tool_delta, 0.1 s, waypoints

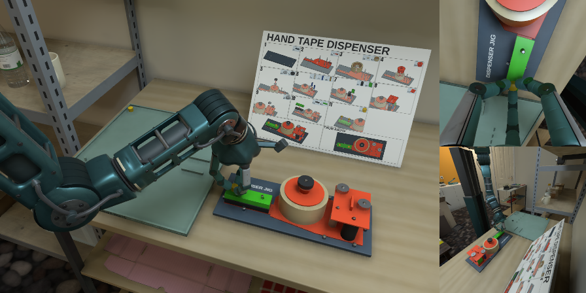R 28 551 541, 0 100 1, -57 1 -82, 10, tips 0 -13 151, 12 7 152, -12 7 151. Base. Camera 614, -1 63 78, 100 1 0

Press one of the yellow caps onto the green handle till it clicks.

R500499505499500500490t500512493i484490490m516491490 B500500500
